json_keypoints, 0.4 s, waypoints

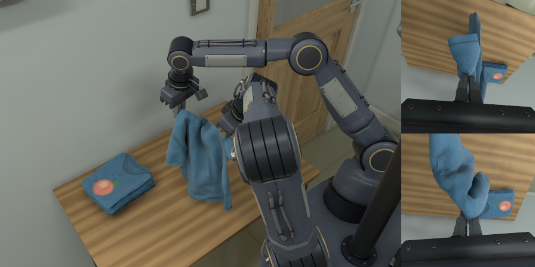R 566 57 370, 14 0 -99, 0 100 0, 4. L 403 35 373, 44 -1 -90, 0 100 -1, 2. Base. Camera -76 630 1105, 50 -52 -69, -73 -68 -2
{"right": {"points": [549.8, 57.2, 488.5, 566.3, 45.4, 369.6, 566.4, 69.4, 369.7]}, "left": {"points": [350.7, 35.6, 481.3, 403.1, 45.9, 373.2, 403.0, 23.6, 373.3]}, "base": [0.0, 0.0, 0.000]}

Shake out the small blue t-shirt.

{"right": {"points": [535.3, 63.5, 576.8, 560.3, 51.7, 459.4, 560.4, 75.8, 459.5]}, "left": {"points": [329.0, 54.7, 562.4, 391.3, 65.5, 459.8, 391.2, 41.9, 459.9]}, "base": [0.1, 0.1, 0.000]}
